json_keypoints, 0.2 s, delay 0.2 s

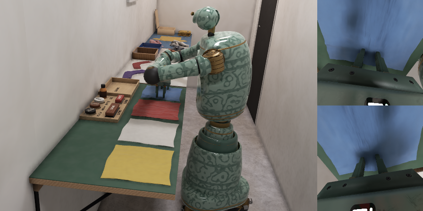R 368 -172 14, 1 1 -100, 100 -5 1, 31. L 380 -3 13, 0 0 -100, -100 6 0, 31. Base. Camera 219 1847 674, 8 -93 -36, -99 -11 6
{"right": {"points": [367.3, -173.6, 133.5, 342.4, -170.7, 13.4, 393.8, -173.4, 13.7]}, "left": {"points": [380.0, -3.1, 133.4, 354.6, -1.8, 13.4, 405.5, -4.7, 13.4]}, "base": [0.0, 0.0, 0.000]}

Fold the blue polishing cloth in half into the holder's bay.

{"right": {"points": [368.4, -172.9, 131.0, 347.1, -170.9, 10.8, 392.5, -173.3, 11.3]}, "left": {"points": [380.1, -2.4, 129.9, 356.3, -1.9, 10.1, 402.1, -4.5, 9.8]}, "base": [0.0, -0.1, 0.000]}
